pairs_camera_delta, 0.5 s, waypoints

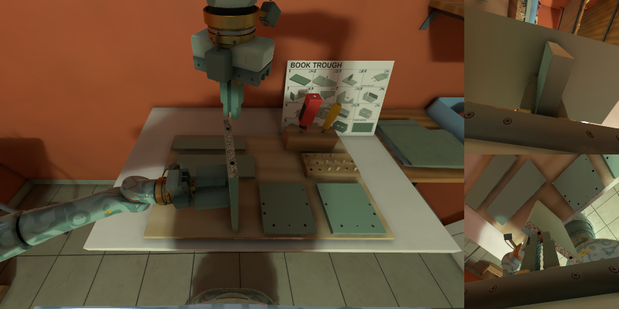R 0 -84 332, 1 64 77, 86 39 -33, 6. L -28 79 444, 100 -8 4, -2 -64 -77, 15. Base. Head 0 50. Camera 556, 0 -64 -77

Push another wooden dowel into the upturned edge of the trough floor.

R: position x=-5 y=+5 z=+5 rotation rx=-0.1 ry=-0.3 rz=+0.2 grip=-6 | L: position x=+1 y=+3 z=+4 rotation rx=+0.0 ry=-0.7 rz=+0.6 grip=-15 | base forward=+0 left=+0 turn_left=+0.0
